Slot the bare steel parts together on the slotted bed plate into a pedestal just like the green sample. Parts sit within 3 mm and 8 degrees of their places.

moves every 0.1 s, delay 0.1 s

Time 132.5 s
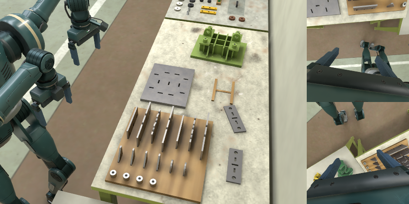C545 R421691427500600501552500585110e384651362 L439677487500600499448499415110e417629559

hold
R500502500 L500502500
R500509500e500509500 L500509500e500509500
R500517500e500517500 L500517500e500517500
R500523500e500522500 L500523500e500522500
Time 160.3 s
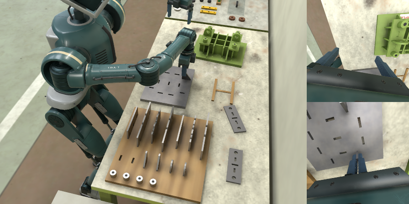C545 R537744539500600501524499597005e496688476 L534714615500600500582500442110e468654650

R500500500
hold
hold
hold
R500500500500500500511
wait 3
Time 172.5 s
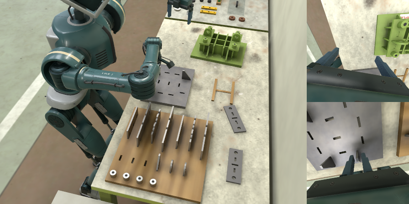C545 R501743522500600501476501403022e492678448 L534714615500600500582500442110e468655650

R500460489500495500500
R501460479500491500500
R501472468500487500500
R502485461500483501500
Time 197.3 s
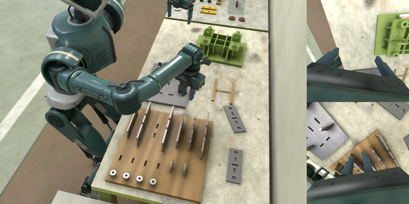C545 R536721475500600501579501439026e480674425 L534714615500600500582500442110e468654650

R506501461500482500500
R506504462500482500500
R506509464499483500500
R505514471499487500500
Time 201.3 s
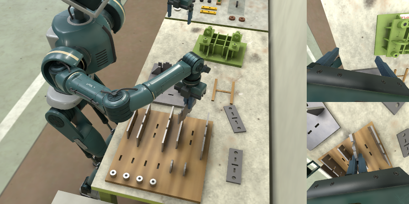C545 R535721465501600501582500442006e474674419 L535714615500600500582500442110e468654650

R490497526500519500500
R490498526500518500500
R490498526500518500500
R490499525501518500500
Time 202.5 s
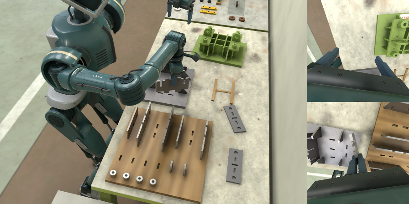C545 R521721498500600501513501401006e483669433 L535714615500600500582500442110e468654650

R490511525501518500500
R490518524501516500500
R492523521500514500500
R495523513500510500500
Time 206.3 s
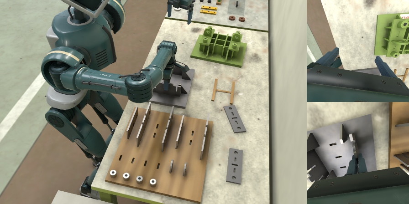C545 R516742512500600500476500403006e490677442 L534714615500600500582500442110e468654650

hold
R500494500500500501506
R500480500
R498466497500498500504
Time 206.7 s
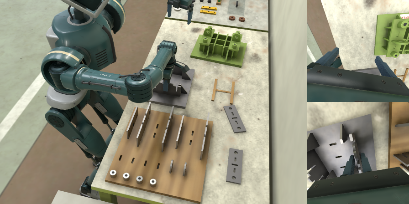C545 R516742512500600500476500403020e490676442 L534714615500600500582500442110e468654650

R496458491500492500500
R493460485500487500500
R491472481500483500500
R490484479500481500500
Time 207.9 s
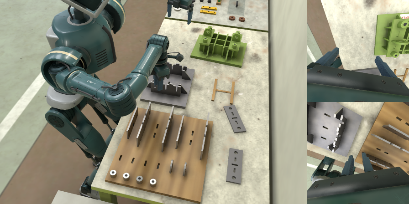C545 R505721490500600501543501410026e475671421 L534714615500600500582500442110e468654650

R490500479500481500500
R490501478499481500500
R490501478499481500500
R490500479500481500500
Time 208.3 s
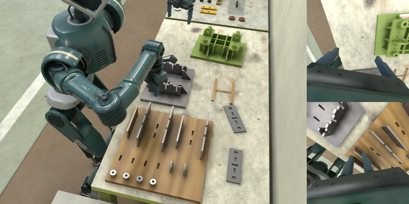C545 R501721481500600501567501426026e468673413 L534714615500600500582500442110e468654650

R490500479500481500500
R490502478500481500500
R490505478500481500500e478503487
R490508479500482500500e478506487
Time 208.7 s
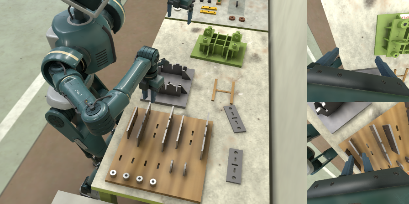C545 R497721472500600501584500445026e459676406 L534714615500600500582500442110e468654650

R491512480500482500500e479510488
R493517484500485501500e483509491
R495520490500491500500e488510494
R497516495500496500500e494509497
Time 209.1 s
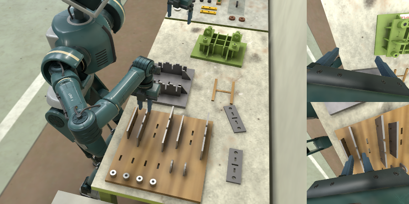C545 R493726463500600501596501472026e450680401 L534714615500600500582500442110e468654650

R499510498e498504499
hold
hold
R500500500
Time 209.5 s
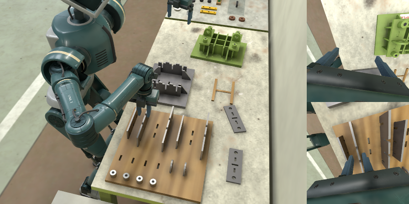C545 R492731461500600501597501476026e448682400 L534714615500600500582500442110e468654650

hold
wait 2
R500507499499499500500
R501514498
R501519499
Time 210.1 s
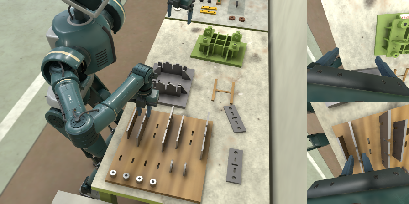C545 R492732461500600501597500476026e448682400 L534714615500600500582500442110e468654650

R500521500
R500518500
R500512500
R500506500
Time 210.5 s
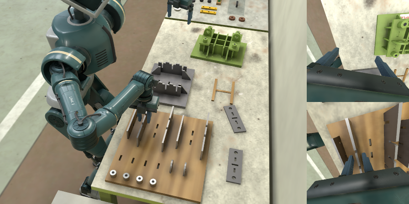C545 R492740461500600500597500476026e448686400 L534714615500600500582500442110e468654650

hold
hold
R500500500500500500474
hold
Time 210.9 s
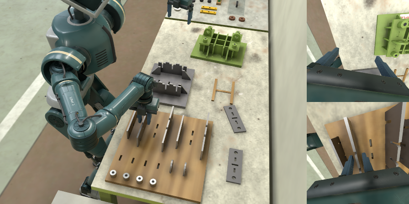C545 R492742461500600501597500476026e448687400 L534714615500600500582500442110e468654650

hold
hold
hold
hold
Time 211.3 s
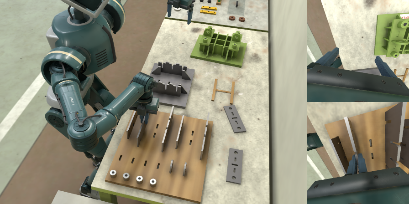C545 R492742461500600501597500476006e448687400 L534714615500600500582500442110e468654650

R500498500
R500491500
R500480501
R502464504
R505453510
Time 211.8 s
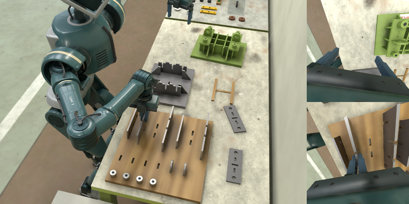C545 R492737461499600501597501476006e448685400 L534714615500600500582500442110e468654650

R510455524e526477514
R515465537e538477523
R518477546e544481531
R520487551e545486536
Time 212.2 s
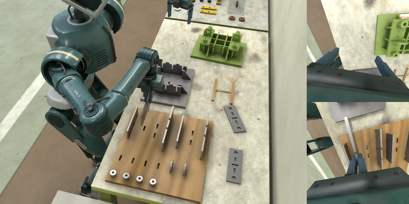C545 R497720473499600500597501476006e459676406 L535714615500600500582500442110e468654650

R521494552e543491540
R521497552e538491542
R521499552
R521499553
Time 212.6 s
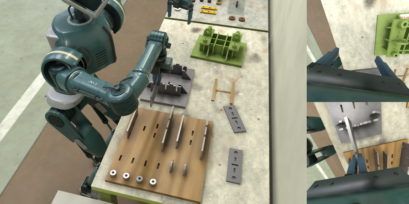C545 R506718496499600500597501476006e477672423 L535714615500600500582500442110e468654650

R521501553
R521502552
R520504548
R518507543
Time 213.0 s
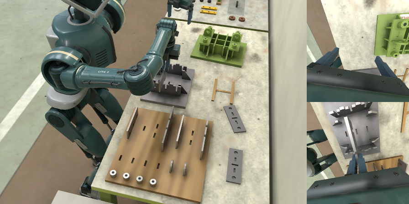C545 R514719516499600500597501476006e489670445 L535714615500600500582500442110e468654650

R513510531
R508512518
R505509507
R502504502
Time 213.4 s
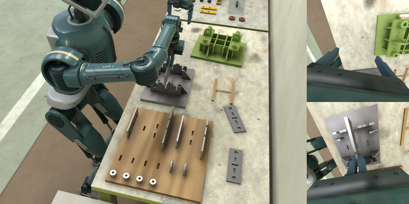C545 R519724530499600500597501476006e494672459 L535714615500600500582500442110e468654650

hold
hold
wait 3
R499499502
R499500504500500499500
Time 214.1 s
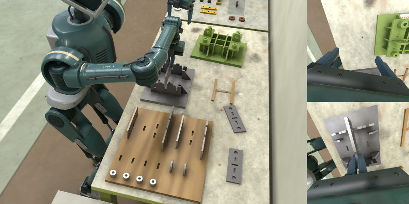C545 R520724531499600501597501476006e494673459 L535714615500600500582500442110e468654650

R499502503
R499505501
R500512500
R500518500
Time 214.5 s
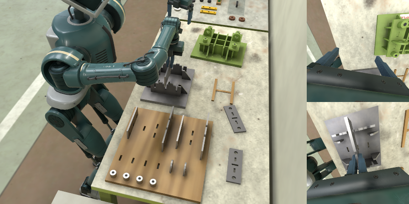C545 R519726532500600501597500476006e494674460 L535714615500600500582500442110e468654650

R499518500
R500514500
R500511500
R500510500
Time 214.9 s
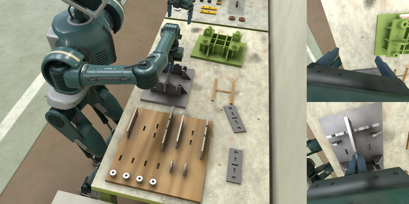C545 R519734532500600501597500476006e495678460 L535714615500600500582500442110e468654650

R500509499
R501508499
R500504500
hold
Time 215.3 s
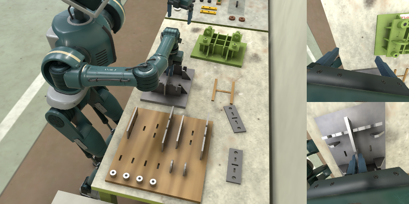C545 R519739531500600501597500476006e495680460 L534714615500600500582500442110e468654650

R499499500
R498499500
R499501500
R501503500
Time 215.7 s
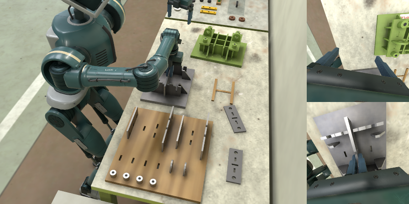C545 R519739532500600501597500476006e495681460 L535714615500600500582500442110e468654650

R501505500
R500505500
R500503500
hold
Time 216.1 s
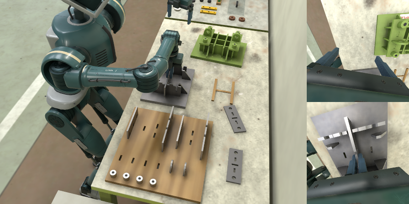C545 R519742532500600501597500476006e495682460 L534714615500600500582500442110e468654650

hold
R500502500500500500510
hold
hold
hold
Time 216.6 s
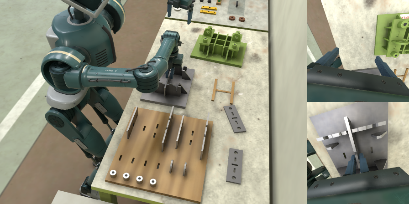C545 R519742532500600501597500476012e495682460 L534714615500600500582500442110e468654650

R499492500500500500506
R499479500
R500469491500500500504
R499466477
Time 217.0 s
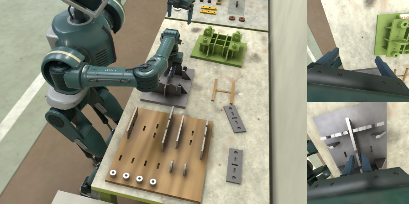C545 R519738532500600501597500476022e495680460 L534714615500600500582500442110e468654650

R499472463
R498482454
R498491450
R497496448
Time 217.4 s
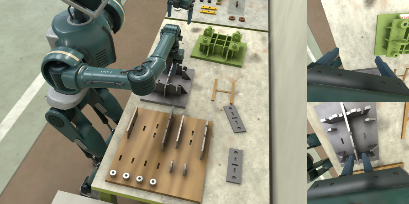C545 R519727517501600501597500476026e491674447 L534714615500600500582500442110e468654650

R497499448
R498500448
R498501448
R498501449
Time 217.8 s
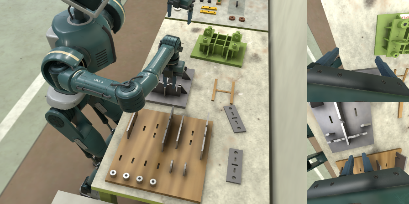C545 R518725495501600501597500476026e482675428 L534714615500600500582500442110e468654650

R498501448e471501468
R498502448
R498504451
R498506455
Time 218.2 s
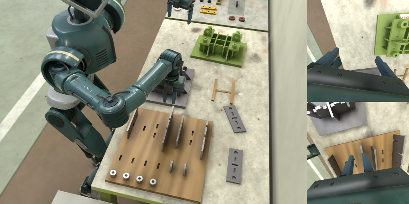C545 R517726472501600501597500476026e469677413 L534714615500600500582500442110e468654650

R498508463
R499510475
R500510487
R500506495
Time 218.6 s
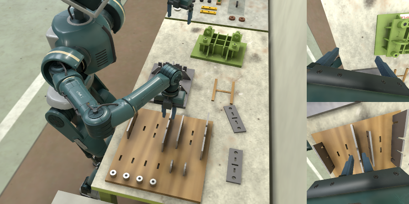C545 R517730456500600501597500477026e460680406 L534714615500600500582500442110e468654650

R500503499
hold
hold
hold
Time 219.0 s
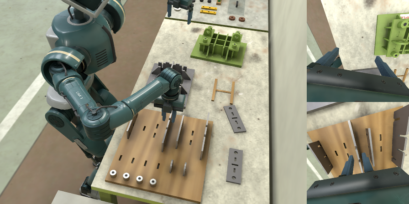C545 R517731455500600501597500476026e459681406 L534714615500600500582500442110e468654650

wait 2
R500506501
R500514501
R499520501
R499521500
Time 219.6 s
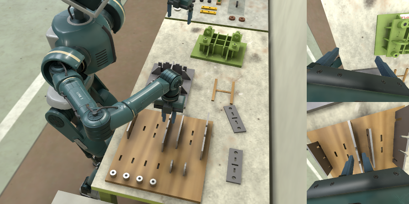C545 R517733455500600501597500476026e459682406 L534714615500600500582500442110e468654650

R500517500501500500500
R500511500
R500506500
hold
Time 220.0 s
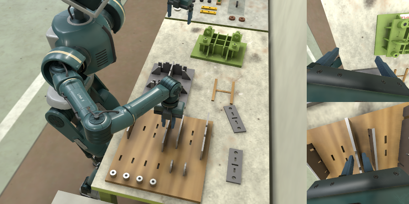C545 R516741455500600501597500476026e459685405 L534714615500600500582500442110e468654650

hold
R500499500500500500474
hold
hold
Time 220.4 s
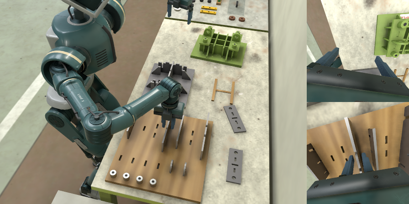C545 R516742455500600502597500476020e459685405 L534714615500600500582500442110e468654650

hold
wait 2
R500499500
R500492500
R500482501
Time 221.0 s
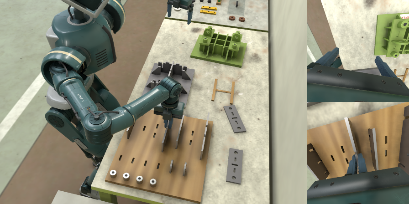C545 R516742455500600502597500476006e459685405 L534714615500600500582500442110e468654650

R500467503e501482502
R500455508e505479505
R498455521e510479509
R497463534
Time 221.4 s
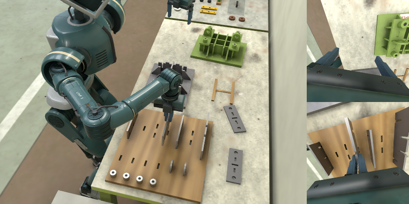C545 R516730457500600502597500476006e460680406 L534714615500600500582500442110e468654650

R496474544
R495483550
R494491552
R494495553
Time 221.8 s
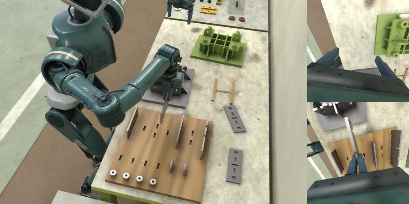C545 R514718474500600501597500476006e469673414 L535714615500600500582500442110e468654650

R494498553
R494499553
R494499552
R494499552
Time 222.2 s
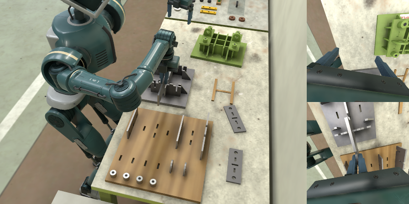C545 R512717498500600501597500476006e481670428 L535714615500600500582500442110e468654650

R494499553e519491542
R494501552
R495504549
R496507543
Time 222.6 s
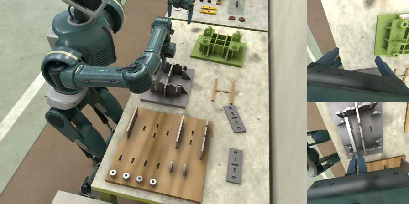C545 R509718520500600501597501476006e490667447 L535714615500600500582500442110e468654650

R497509530
R498511517
R499508506
R500503501
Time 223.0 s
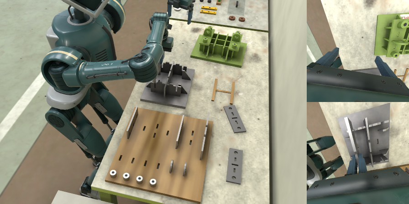C545 R507722534500600501597501476006e493669460 L534714615500600500582500442110e468654650

hold
hold
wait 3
R499503499
R499509499
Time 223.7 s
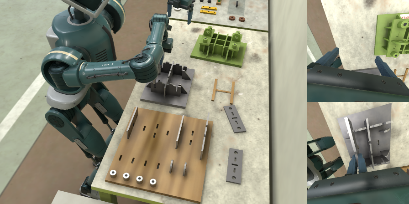C545 R507724535500600502597501476006e493670460 L535714615500600500582500442110e468654650

R499516500
R500519500
R500517500
R500514500
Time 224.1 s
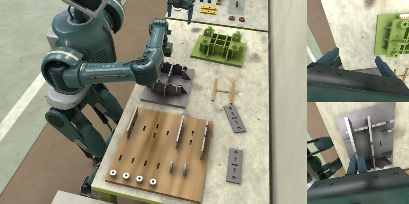C545 R507730535500600501597501476006e494673459 L535714615500600500582500442110e468654650

R500511500
R499510500
R500509500
R501508500
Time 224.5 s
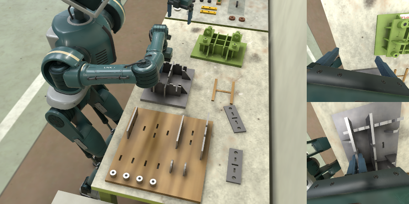C545 R507736535500600502597501476006e494676459 L535714615500600500582500442110e468654650

R500504500
R499501500
R498499500
R498499500
